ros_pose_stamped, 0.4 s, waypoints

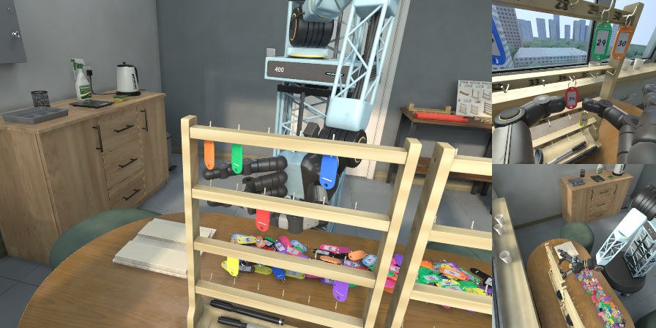R 855 268 982, 98 -13 -18, -13 -99 1, 26, tips 0 -25 158, 30 119 161, 0 24 160, -30 123 159. Camera 1211 454 1227, -79 -49 -37, -54 84 4
pose: {position: {x: 0.8555, y: 0.2684, z: 0.9824}, orientation: {x: 0.767, y: -0.048, z: 0.639, w: 0.045}}
gripper: {position: 0.0258}
thumb: {thumb_x: 0.0000, thumb_y: -0.0255, thumb_z: 0.1578}
index: {index_x: 0.0303, index_y: 0.1190, index_z: 0.1612}
middle: {middle_x: 0.0000, middle_y: 0.0236, middle_z: 0.1600}
ring: {ring_x: -0.0303, ring_y: 0.1227, ring_z: 0.1589}

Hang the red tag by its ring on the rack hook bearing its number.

pose: {position: {x: 0.8541, y: 0.2678, z: 0.9829}, orientation: {x: 0.767, y: -0.048, z: 0.639, w: 0.045}}
gripper: {position: 0.0260}
thumb: {thumb_x: 0.0000, thumb_y: -0.0257, thumb_z: 0.1580}
index: {index_x: 0.0303, index_y: 0.1244, index_z: 0.1570}
middle: {middle_x: 0.0000, middle_y: 0.0231, middle_z: 0.1599}
ring: {ring_x: -0.0303, ring_y: 0.1253, ring_z: 0.1565}
